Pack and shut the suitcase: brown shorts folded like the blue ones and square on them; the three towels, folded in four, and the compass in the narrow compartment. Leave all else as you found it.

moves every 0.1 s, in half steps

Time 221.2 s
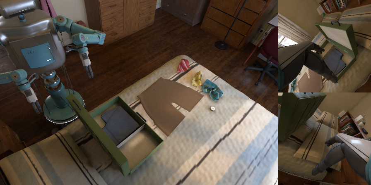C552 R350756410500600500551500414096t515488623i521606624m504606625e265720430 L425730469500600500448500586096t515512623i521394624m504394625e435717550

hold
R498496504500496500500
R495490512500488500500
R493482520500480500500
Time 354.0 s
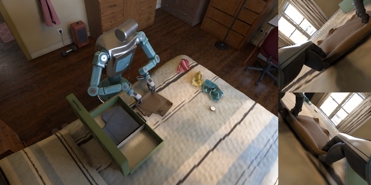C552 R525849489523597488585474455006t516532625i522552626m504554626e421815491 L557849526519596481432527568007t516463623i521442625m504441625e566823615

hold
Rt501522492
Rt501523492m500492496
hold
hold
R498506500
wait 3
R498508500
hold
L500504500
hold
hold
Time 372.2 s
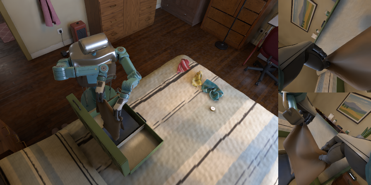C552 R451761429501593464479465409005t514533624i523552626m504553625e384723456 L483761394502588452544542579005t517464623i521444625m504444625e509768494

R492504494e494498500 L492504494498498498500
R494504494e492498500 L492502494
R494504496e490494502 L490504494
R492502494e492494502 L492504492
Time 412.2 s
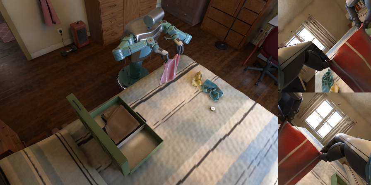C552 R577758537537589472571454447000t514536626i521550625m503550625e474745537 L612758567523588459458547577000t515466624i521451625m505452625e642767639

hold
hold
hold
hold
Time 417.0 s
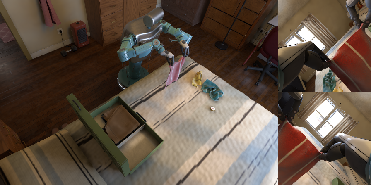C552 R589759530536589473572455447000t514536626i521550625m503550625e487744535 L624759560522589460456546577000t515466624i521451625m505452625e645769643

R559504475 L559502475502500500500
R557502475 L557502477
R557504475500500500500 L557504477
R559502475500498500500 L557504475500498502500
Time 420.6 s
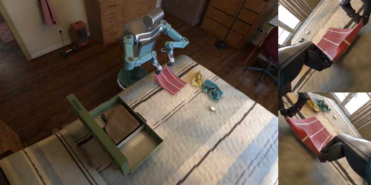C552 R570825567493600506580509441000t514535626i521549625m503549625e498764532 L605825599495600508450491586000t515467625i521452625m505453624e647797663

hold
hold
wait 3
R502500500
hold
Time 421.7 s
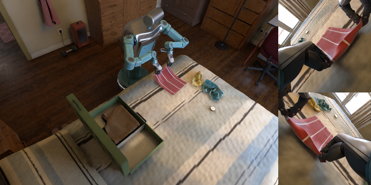C552 R569826569492599506580510441000t514535626i521549625m503549625e499764532 L604826599495599509450490586000t515467625i521452625m505453624e647797663

R517492483500498500500 L517492487
R527488473498498498500 L525488479498500500500
R534486466498498498500 L529486475
R536484464498498498500 L531486474496498498500
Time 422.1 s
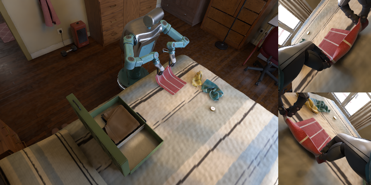C552 R576824563492600505581509442000t514535626i521549625m503549625e499763532 L609823595495600508450491586000t515467625i521452625m505453624e648795663

R536484464498498498500 L531486472
R538488464 L533488472
R540492464e514492501 L536492470500498500500
R540498464500498500500e520492503 L538498468
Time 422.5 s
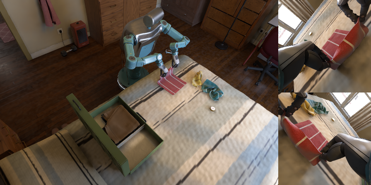C552 R584821555493600505582509443000t514535626i521549625m503549625e502762532 L617822588496600507449492585000t515467625i521452625m505453624e649793662

R538502464500498502500 L538502466502498502500
R538504464502500502500 L540502466502496502500
R540504464502500502500 L540502464502496502500
R540504462502498502500 L538504464502498502500
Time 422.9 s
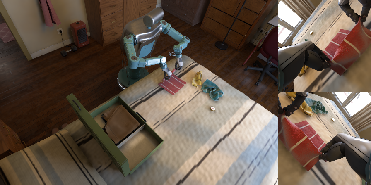C552 R592822547491599506582511444000t514535626i521549625m504549625e507762533 L625822581494599509447489584000t515467625i521452625m505453624e648791660

R540504464502498502500 L538506466504498502500
R538512466502500504500 L538514468504498502500e497490486
R536522468504500504500 L534522470504498502500
R534530470504500504500 L531528472504498502500
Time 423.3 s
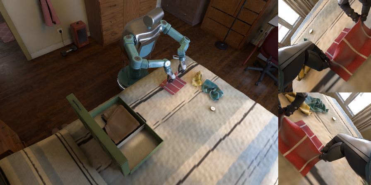C552 R599825541488599508582515445000t514535626i521549625m504549625e513763534 L631825575492599512446485583000t515467625i521452625m505453624e647790657

R534532470504500504500 L531530474506498504500
R533530472504500506500e539510514 L531532474506500504500
R534530470504500506500 L531532472506500504500
R534532470504500506500 L531532472506498502500
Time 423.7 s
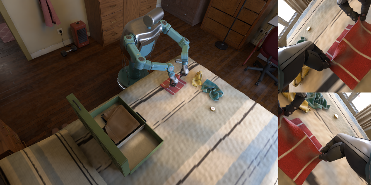C552 R607832534483598512581521445000t514535626i521549625m504549625e522767537 L639832568488598517446479582000t515467625i521452625m505453624e645790652

R531536472504500506500 L531534474506498502500
R529536473504500506500 L527536475506500504500
R527538475504500506500 L525540477506500504500
R525542475504500506500 L523542475506500504500
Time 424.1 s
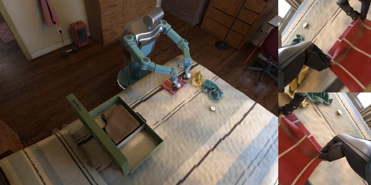C552 R612839529478596515580527446000t514535626i521549625m504549625e532772542 L644839564485597522447474580000t515467625i521452625m505453624e641790646

R525542475504500506500 L523542477506500504500
R521536481502500504500 L519534481504500502500
R515526487502500502500 L515524487504500502500
R508512490500500502500 L508512492
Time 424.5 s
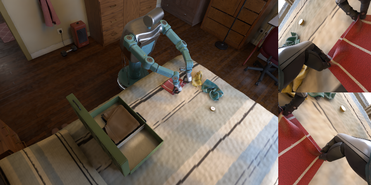C552 R616847525474595518579531447000t514535626i521549625m504549625e541778550 L648847560482595526448468579000t515467625i521452625m505453624e635790639

hold
hold
R500500500
Ri499490496
Rt502511496i500498499m501503500 Lt501492497i500502499m499495501
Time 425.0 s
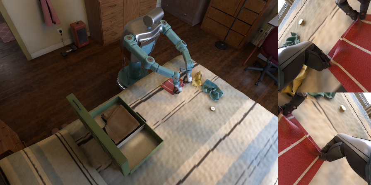C552 R617847524474595517579531447000t514535626i521549625m504549625e543778552 L648847560482595526448469579000t515467625i521452625m505453624e635790639

Rt501496498i500513501m500515501 Lt500504499i500486501m499485501
Rt501486499i500524501m500520501 Lt500512500i500477501m500475502
Rt501483499i499525499m500516500 Lt500514501i499478501m500481501
Ri499517499m500513500 Lt500511500i499484499m500486500
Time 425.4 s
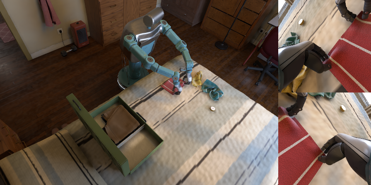C552 R616847524474595517579531447028t515525625i521568626m504567626e543778552 L648847560483595526448469579029t515476624i521433626m504432626e635790639

Rt500494500i500506499m500507500 Lt500504500i500493499
hold
hold
Rt500501500
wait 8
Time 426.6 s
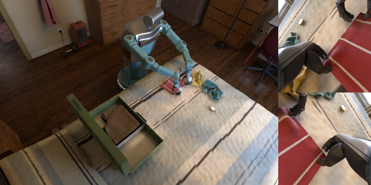C552 R616847524474595517579531447040t516520624i521574625m504574626e543778552 L648847560483595526448469579040t515480624i521426625m504426625e635790639

R498480498498500496500 L502480502496498498500
R498456496494500492500 L504456502492498494500
R492432498491500488500e450456453 L508434508486500491500
R486422505491496484500e438450451 L509422516485504489500e544480544
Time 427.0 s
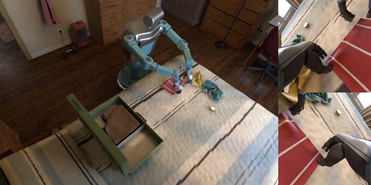C552 R616839524479597513580525446040t516520624i521574625m504574626e536773546 L649839560486597520446475581040t515480624i521426625m504426625e639789643

R473422521493486484500e426452450 L510424535484512491500
R460428536495478486500 L508428550486518493500
R454434546495474488500 L507436560488520495500
R454434548497472486500 L509434563488522495500
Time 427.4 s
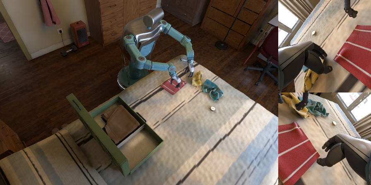C552 R609823530489599506589512456040t516520624i521574625m504574626e520764536 L651823569494599510454488588040t515480624i521426625m504426625e649786657

R452434548497472486500 L509434563488522495500
R454436544497474488500 L509436561488522495500
R462446536496478490500e446476491 L508446550490518496500
R473460529496484494500 L506460538492514496500
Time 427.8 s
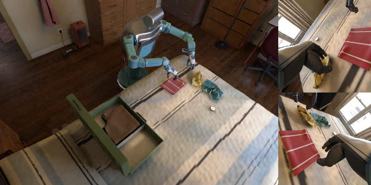C552 R600810539499600501596501473040t516520624i521574625m504574626e505759533 L653810581500600502468498595040t515480624i521426625m504426625e655783673

R483480515498490498500 L503480520
R494494506 L502494506
R500500500
hold
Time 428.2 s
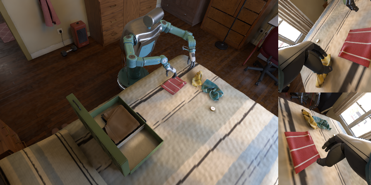C552 R598808541500600500597500477040t516520624i521574625m504574626e503758532 L654808584501600500471500596040t515480624i521426625m504426625e656782676

R502500500t500497500i500502500m500502500
R512508509500494500500 L506500504500504500500
R523516517500486500500 L512498509498508500500
R535522526500478502500 L517494515498512502500
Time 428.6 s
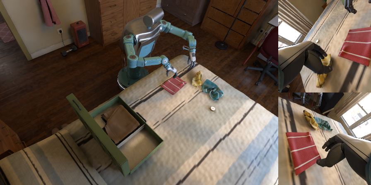C552 R600809543500600500598500482044t515517624i521576625m504576626e505759533 L655807585501600500473500596040t515480624i521426625m504426625e656782677

R540526532502472502500 L521492519500514502500
R544530534500470502500 L523494521502514500500
R546532534500470502500 L523494521500516500500
R546530536500470502500 L523492519500516500500
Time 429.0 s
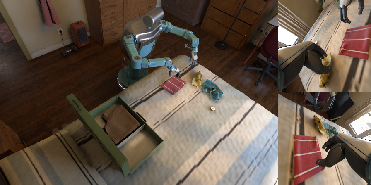C552 R610815550498600500600502503044t515517624i521576625m504576626e516763535 L659806589500600500484500599040t515480624i521426625m504426625e657781681

R546530536500470502500e555518519 L523492521500516500500
R546530534500470500500e553518521 L523492521500516500500
R546530534500468502500 L523492521500514500500
R546530536500468502500 L523492519500514500500e503486514
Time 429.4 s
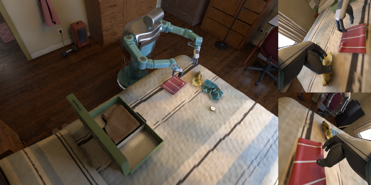C552 R618821556496600499597504523044t515517624i521576625m504576626e528768540 L664804593500600500494500600040t515480624i521426625m504426625e657780685

R544530536500470502500 L523492519500516502500e501488512
R542534534500470500500 L527494519500516502500
R540536532498470502500 L527496517500516500500
R537542530498470502500 L529498513500516500500
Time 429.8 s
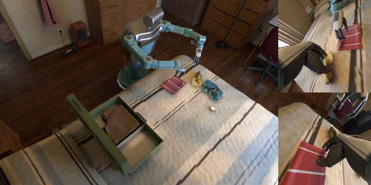C552 R627828564495600499589505544044t515517624i521576625m504576626e540774548 L669803597499600500506500600040t515480624i521426625m504426625e658778686

R533544528498470502500 L532498510500516500500
R529548525498470502500 L534500508500516500500
R529546525498470502500 L534500508500514500500
R525540521496476502500 L528500507500512500500
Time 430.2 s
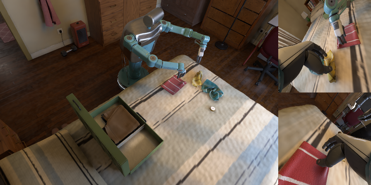C552 R635838570493600496576508565044t515517624i521576625m504576626e552780562 L677803599499600499519501598040t515480624i521426625m504426625e658778684

R519530517496482500500 L520500507500510500500
R510516508498490500500 L512498503
hold
L500500500
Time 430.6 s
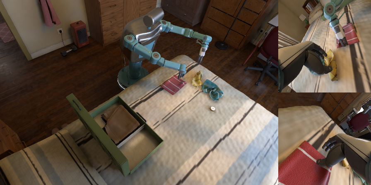C552 R637843573493600495570509571044t515517624i521576625m504576626e558780572 L680802600499600499523501597040t515480624i521426625m504426625e658777683

hold
R500500498
hold
hold
L502502500
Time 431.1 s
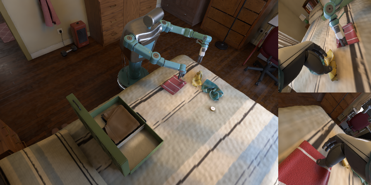C552 R637842572494600494570509571044t515517624i521576625m504576626e558780572 L680803600499600499523501597040t515480624i521426625m504426625e658777683

hold
L500500500
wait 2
R500514500
R498526500
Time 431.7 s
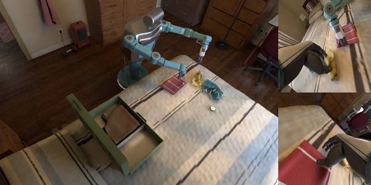C552 R637843572494600494570509571044t515517624i521576625m504576626e559781572 L680803600499600500523501597040t515480624i521426625m504426625e658777683

R498532502500498500500
R498530502
R500520502
Re494504498
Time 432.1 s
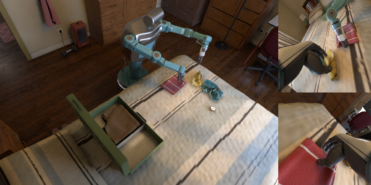C552 R637849572494600494569509572044t515517624i521576625m504576626e561783578 L680803600499600500523501597040t515480624i521426625m504426625e658777683

Re491504488
Re494502492
Re498498500
Rt499500500e498498500
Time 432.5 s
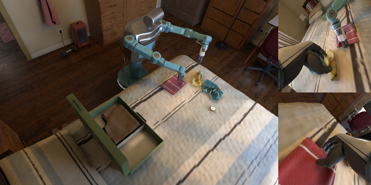C552 R637849572494600494569509572044t516517624i521576625m504576626e560783576 L680803600499600500523501597040t515480624i521426625m504426625e658777683

Re498498502
Re498500502
Re498500502
Re498500500
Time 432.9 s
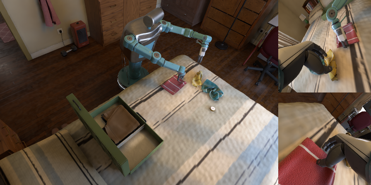C552 R637849572494600494569509572045t515517624i521576625m504576626e560783576 L680803600499600499523501597040t515480624i521426625m504426625e658777683

Re498500500
Re498500500
Re498500502
Re498500502
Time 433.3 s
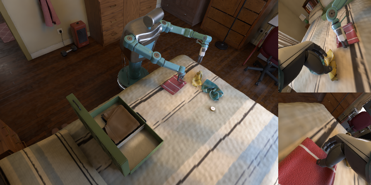C552 R637849572494600494569509572045t515517624i521576625m504576626e560783576 L680803600499600500523501597040t515480624i521426625m504426625e658777683

Re498500500
Re498498500
Re498498500
Re498500502
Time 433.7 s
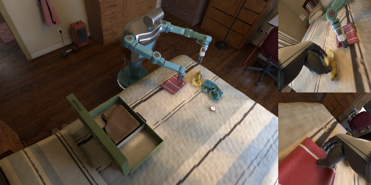C552 R637849572494600494569509572044t515517624i521576625m504576626e560783576 L680803600499600500523501597040t515480624i521426625m504426625e658777683

Re498500502
Re498500500
Re498500500
Re498500500
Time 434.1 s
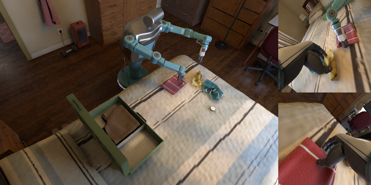C552 R637849572494600494569509572045t515517624i521576625m504576626e560783576 L680803600499600500523501597040t515480624i521426625m504426625e658778683

Re498500500
Re498500500
hold
R500502500
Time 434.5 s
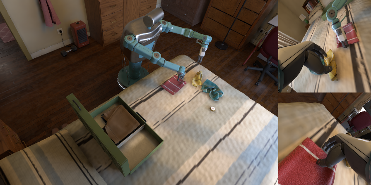C552 R637849572494600494569509572044t515517624i521576625m504576626e560783576 L680803600499600500523501597040t515480624i521426625m504426625e658778683

R500504500
R500506500
R500506500
R500506500
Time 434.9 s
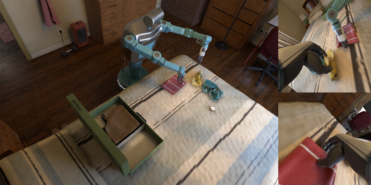C552 R637850572494600494569509572044t515517624i521576625m504576625e561783578 L680803600499600499523501597040t515480624i521426625m504426625e658777683

Rt501500500m501501500
R500506500500500500500
hold
hold
Rt500505500i499496500m500495500
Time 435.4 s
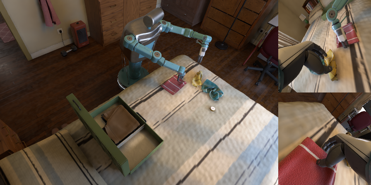C552 R637850572494600494569508572045t515516624i522576625m505576625e562783579 L680803600499600499523501597040t515480624i521426625m504426625e658778683

hold
Ri500496500
Rt500506500i500496500m500495500
Ri500496500m500495500
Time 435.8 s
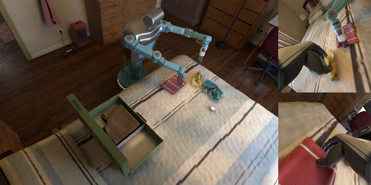C552 R637850572494600494569509572039t515518625i521572625m505570625e562783579 L680803600499600500523501597040t515480624i521426625m504426625e658778683

Rt500501500i500496500m500495500
Ri500496500m500495500
Ri500496500m500495500
R500504500m500495500
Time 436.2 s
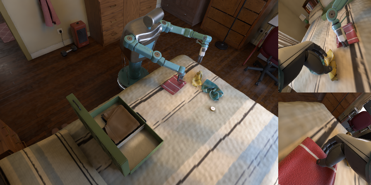C552 R637850572494600494569509572034t515517625i521567625m505564625e562783579 L680803600499600499523501597040t515480624i521426625m504426625e658778683

Ri500496500m500495500
Ri500496500m499495500
R500506500i500496500m499495500
Ri500496500m500495500
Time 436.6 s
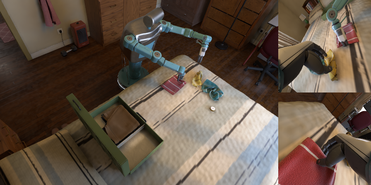C552 R637850572494600494569509572028t515517625i521562625m504558626e562783579 L680803600499600499523501597040t515480624i521426625m504426625e658778683

Ri500496501m500494500
Ri500496501m500494500
Ri500495500m500494500
Ri500493499m500494499
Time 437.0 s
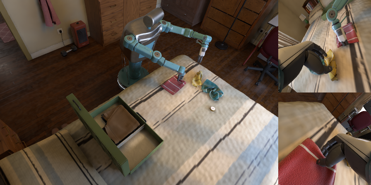C552 R637850572494600494569509572022t515517625i521557626m504551626e562783579 L680803600499600499523501597040t515480624i521426625m504426625e658778683

Ri500493499m500495499
R498504500i500494500
Ri500495500
Ri500494499
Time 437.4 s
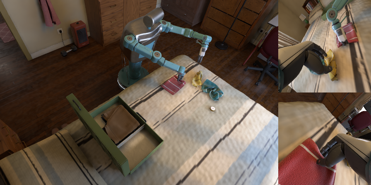C552 R637850572493600494569509572017t515517625i521550626m504548625e562783579 L680803600499600499523501597040t515480624i521426625m504426625e658778683

R500506500t501510499i500496498m501498499
Rt501516498i499494498m501496499
Rt502521496i499494497m501495497
Ri499495498m500496498
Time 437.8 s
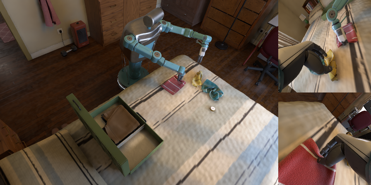C552 R637850572493600493569509572008t515522624i520545624m505545625e561783579 L679802600499600499523501597040t515480624i521426625m504426625e658777683

Rt501518496
hold
Rt501517497i500494498
R502504502
hold
Rt501517496i499494497
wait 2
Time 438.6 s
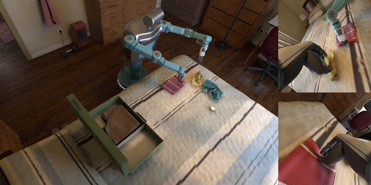C552 R637850572493600493569509572006t515524624i520545624m504545625e562783579 L680803600499600499523501597040t515480624i521426625m504426625e658778683

hold
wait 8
R500494498502500498500e482506463
R496484496504500494500e461510430
R490472492508500492500e454506422
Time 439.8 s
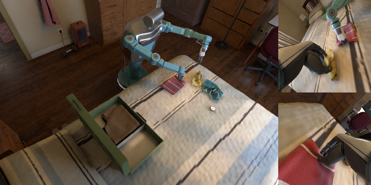C552 R636848571496600495569507572005t516526624i520545624m504546625e558784572 L680803600499600499523501597040t515480624i521426625m504426625e658778683

R486460491510500491500e457498432
R487456489510500491500
R487456487510500491500
R487458487510500491500
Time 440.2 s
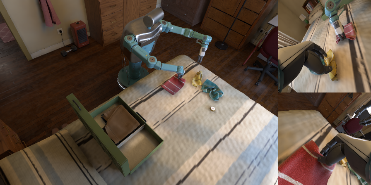C552 R634839569503600502570497572005t516526624i520546624m504546625e550783559 L680802600499600499523501597040t515480624i521426625m504426625e658777683

R487458485510500491500
R481464479510500491500
R475472473513502489500
R472478469513502489500
